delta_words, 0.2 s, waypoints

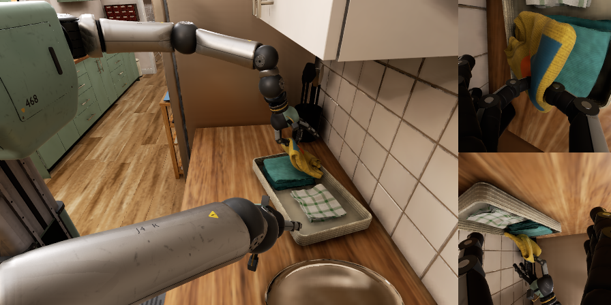R 76 489 427, 20 70 69, -96 0 29, 126, tips 0 -76 145, 23 74 147, 0 74 147, -23 74 147. L 209 457 748, 39 92 7, -90 40 -16, 1, tips 0 12 144, 23 -78 145, 0 -7 145, -23 -78 145. Base. Camera 1524, -2 55 84, 100 4 0

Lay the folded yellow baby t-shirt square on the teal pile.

R right 0t500500500i500500500m500500500r500500500 L left 5 down 8 near 1 tipleft 1 close 1t500494498i500500500m500510495r500500500 B500500500
